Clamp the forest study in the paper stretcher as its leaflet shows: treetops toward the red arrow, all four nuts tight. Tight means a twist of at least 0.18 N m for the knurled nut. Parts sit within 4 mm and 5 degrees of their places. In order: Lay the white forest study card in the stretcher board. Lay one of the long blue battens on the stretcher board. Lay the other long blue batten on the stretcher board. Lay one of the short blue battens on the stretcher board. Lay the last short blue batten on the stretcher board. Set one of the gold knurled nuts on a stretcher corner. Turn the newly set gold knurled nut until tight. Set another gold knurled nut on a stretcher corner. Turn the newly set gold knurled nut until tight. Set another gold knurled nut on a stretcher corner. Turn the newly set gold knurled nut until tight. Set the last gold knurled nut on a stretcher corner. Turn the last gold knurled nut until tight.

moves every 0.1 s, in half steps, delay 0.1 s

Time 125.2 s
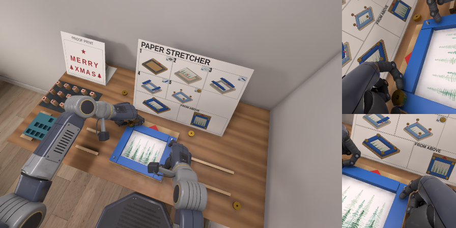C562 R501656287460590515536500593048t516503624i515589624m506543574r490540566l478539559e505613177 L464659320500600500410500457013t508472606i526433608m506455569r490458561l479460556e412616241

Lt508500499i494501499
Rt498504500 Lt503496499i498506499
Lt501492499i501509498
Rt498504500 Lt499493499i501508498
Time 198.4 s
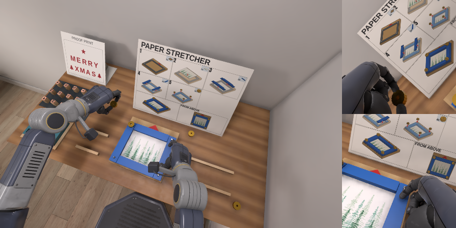C562 R501656287460590515536501593044t517508624i515590624m506543574r490540566l478539559e505613177 L450638330515592536442538427011t517472607i518436608m507455563r490457556l478459551e408616224

L504510402486496505500
Rt497498500 L504520404473498510500
Ri499497501 L504524406469498511500
L504524408467498513500
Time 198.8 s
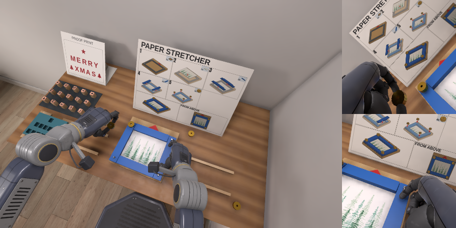C562 R501656287460590515536501593044t517508624i515589624m506543574r490540566l478539559e505613177 L451640308511596525443526422011t517472607i518436608m507455563r490457556l478459551e401611207

L504528412469498513500
Rt497498499 L503532424473496512500
Rt497497499i499498500 L503538446479498508500
Rt496497499 L501540468486500505500
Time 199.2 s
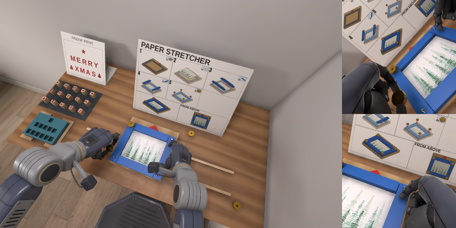C562 R501656287460590515536500593044t517507623i515589624m506543574r490540566l478539559e505613177 L451647290502600504444505418011t517472607i518436608m507455563r490457556l478459551e398608200

L501534484
Rt496497500 L501524494
Rt495497500i499499500
Rt497497500
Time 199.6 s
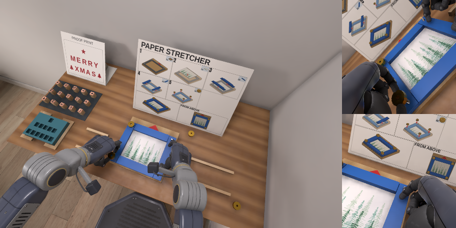C562 R501656287460590516536500593045t517506623i515589624m506543574r490540566l478539559e505613177 L451653286500600500443500418011t517472607i518436608m507455563r490457556l478459551e398607198

Rt497496500
Rt495496500
hold
Rt495496500 L500500500
Rt497495500 L500504500
L500508502
Rt497495500i499500500 L500512502
